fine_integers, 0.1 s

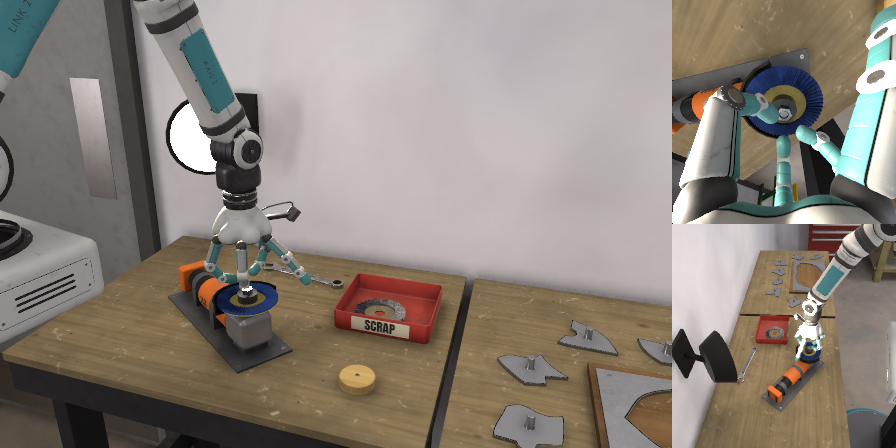R 471 -77 1009, 0 0 -100, -100 -2 0, 30, tips 0 -22 132, 112 -37 129, 14 18 133, -14 18 132, -112 -37 129. Base. Camera -221 -682 1480, 80 47 -37, 51 -86 0
47069,-7676,100891,22384,-22012,-17,2961,0,-2250,13225,11248,-3654,12923,1369,1836,13251,-1390,1835,13243,-11222,-3678,12929,0,0,0

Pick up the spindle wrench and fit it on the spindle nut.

47557,-7448,100924,23039,-21312,-20,3162,0,-2450,13225,11209,-3661,12924,1469,1936,13251,-1400,1864,13261,-11189,-3654,12987,-4,-1,0
